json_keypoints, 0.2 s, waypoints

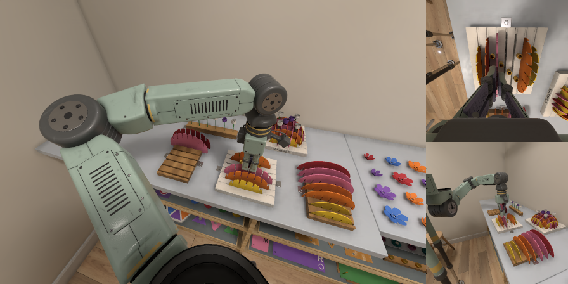R 561 -140 91, -1 -1 -100, 93 -36 0, 1. Base. Camera 238 -5 514, 72 -4 -70, -6 -100 0
{"arm": {"points": [561.5, -139.0, 211.0, 550.8, -136.5, 91.1, 570.5, -144.1, 91.0]}, "base": [0.0, 0.0, 0.000]}

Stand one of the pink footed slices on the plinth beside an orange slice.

{"arm": {"points": [559.5, -141.0, 206.0, 550.3, -137.7, 86.0, 569.0, -144.8, 86.1]}, "base": [-0.1, -0.2, 0.000]}
